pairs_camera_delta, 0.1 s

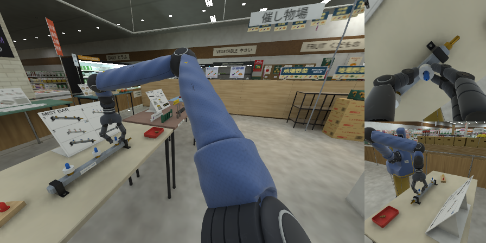R -419 115 763, -1 93 36, 92 -13 37, 25, tips 0 -24 176, 15 22 177, -15 24 178. Camera 465, 0 -93 -36

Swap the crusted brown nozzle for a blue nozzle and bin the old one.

position x=+0 y=+0 z=+0 rotation rx=-0.1 ry=+23.6 rz=+8.9 grip=-15 thumb thumb_x=+0 thumb_y=+19 thumb_z=-7 index index_x=+0 index_y=-14 index_z=-5 middle middle_x=+0 middle_y=-18 middle_z=-6
